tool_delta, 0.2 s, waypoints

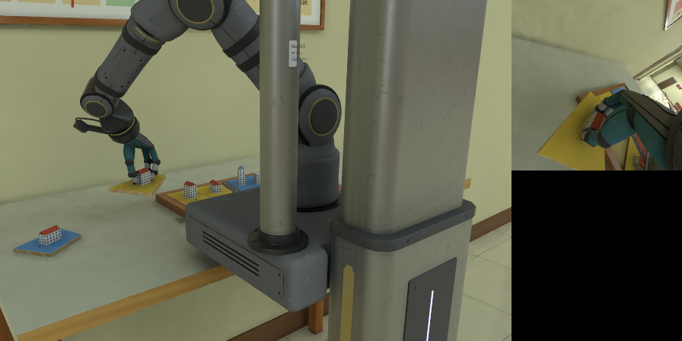R -256 284 975, 0 100 1, 48 0 88, 27, tips 13 20 105, 18 59 105, 3 59 106. Base. Camera 378, 0 27 96, 100 0 0

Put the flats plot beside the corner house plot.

R458524498500500525486t500505499i500498500m500498500 B500501500
